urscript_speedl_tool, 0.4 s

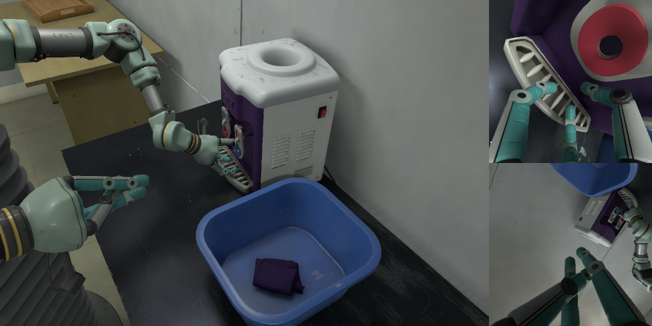R -155 391 388, 71 25 66, -68 0 73, 26, tips 0 34 130, 13 12 155, -10 5 154. L -35 768 900, 70 63 32, 59 -77 24, 43, tips 0 27 147, 25 -18 148, -27 -16 148. Camera 833, 0 66 76, 100 0 0

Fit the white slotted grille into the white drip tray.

speedl(in_tool([0.000, 0.000, -0.001, 0.00, 0.00, 0.00]), a=5) # right
rq_move(208) # right
set_thumb([0.000, 0.000, 0.000]) # right
set_index([0.000, 0.000, 0.000]) # right
set_middle([0.000, 0.000, 0.000]) # right
speedl(in_tool([-0.002, -0.015, 0.010, 0.00, 0.00, 0.00]), a=5) # left
rq_move(205) # left
set_thumb([0.000, 0.000, 0.000]) # left
set_index([0.005, 0.007, 0.003]) # left
set_middle([0.000, 0.000, 0.000]) # left
